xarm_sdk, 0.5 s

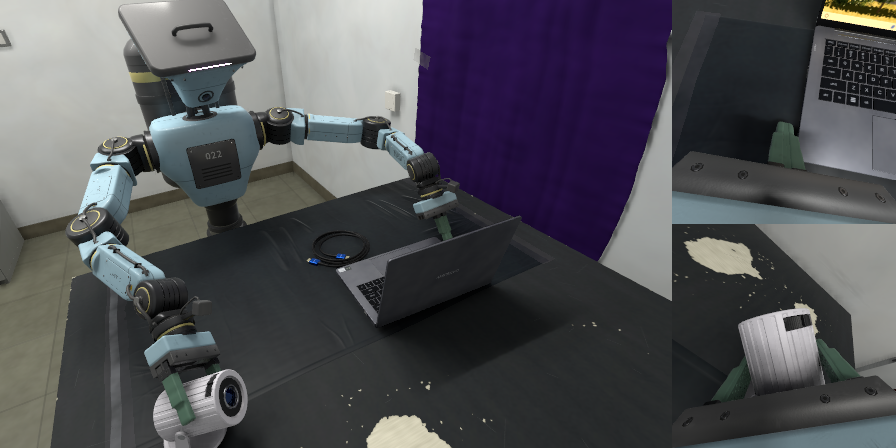R 791 -192 78, 87 11 -48, 44 -60 66, 81. L 564 507 21, 55 5 -83, -6 -99 -10, 0. Camera 1222 -149 634, -77 37 -53, 46 89 -6
right.set_servo_cartesian([791.0, -192.1, 78.2, 126.0, -34.9, 74.6])
right.set_gripper_position(629)
left.set_servo_cartesian([563.6, 506.6, 21.1, -172.9, -32.8, -7.5])
left.set_gripper_position(0)

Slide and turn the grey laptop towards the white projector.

right.set_servo_cartesian([789.8, -191.6, 89.2, 125.9, -34.8, 74.5])
right.set_gripper_position(553)
left.set_servo_cartesian([563.3, 499.7, 18.2, -173.0, -32.8, -7.2])
left.set_gripper_position(3)
